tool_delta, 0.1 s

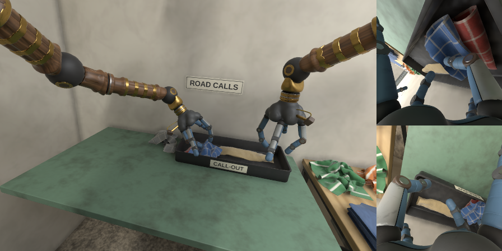R 360 316 641, 0 100 0, -82 0 57, 58, tips 0 -39 179, 146 0 158, 0 39 179, -146 0 158. L 103 402 821, 65 75 -17, -72 67 19, 37, tips 0 28 179, 145 0 159, 0 -28 179, -146 0 157. Base. Camera 485, 2 36 93, 100 -6 0

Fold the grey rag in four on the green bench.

R500500500500500500499t500500500i500500500m500500500r500500500 L501499500501501500499t500500500i502500498m500499500r501500501 B500500500
